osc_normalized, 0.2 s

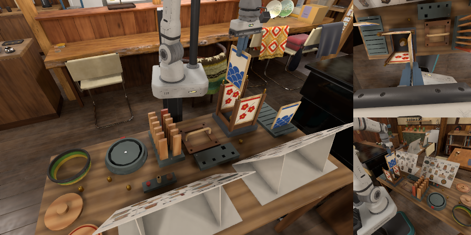R 372 266 416, 0 1 -100, 28 -96 -1, 3. Base. Camera 1044 -35 693, -74 4 -67, 7 100 -2

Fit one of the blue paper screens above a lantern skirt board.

[-0.010, -0.022, -0.025, -0.012, -0.007, -0.036, 1.00, 0.000, 0.000, 0.000]
